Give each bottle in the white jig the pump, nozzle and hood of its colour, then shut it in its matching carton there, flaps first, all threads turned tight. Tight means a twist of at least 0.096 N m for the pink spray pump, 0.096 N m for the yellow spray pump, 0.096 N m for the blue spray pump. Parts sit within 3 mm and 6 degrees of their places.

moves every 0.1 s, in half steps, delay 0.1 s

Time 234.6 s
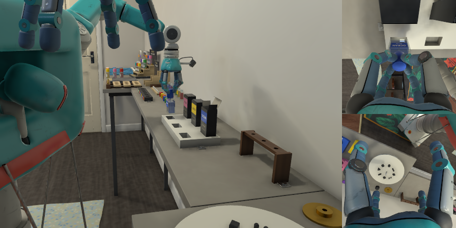C515 R478503325500600501515499599126t500427623i572500623m500572623r428500623e466467256 L500547518500600500584500446018t500514620i513500620m500482622r481500622e432469509

L508396481
L522412459500502500500
L536432437
L546458422
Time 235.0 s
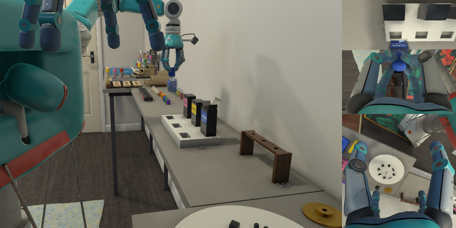C515 R478503326500600501515500599126t500427623i572500623m500572623r428500623e466467256 L502526514500600500584500446018t500514620i513500620m500482622r481500622e430468509

L549474415
L552482411t500473479i462500464m500543461r543500460
L552484411
L553486410502500501500
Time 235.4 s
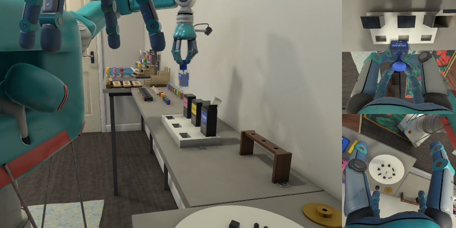C515 R478503326500600500515500599126t500427623i572500623m500572623r428500623e466468256 L513520496500600500584500445018t500514620i513500620m500482622r481500622e442474511

L553486410
L552490411
L548502416
L535530439
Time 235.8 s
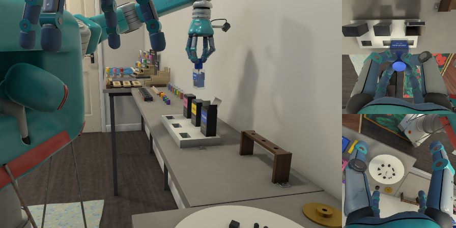C515 R478503326500600500515500599126t500427623i572500623m500572623r428500623e466467256 L525518477500600500584500446018t500514620i513500620m500482622r481500622e462483508

L520552462e528518488
L506540485m500543460
hold
hold
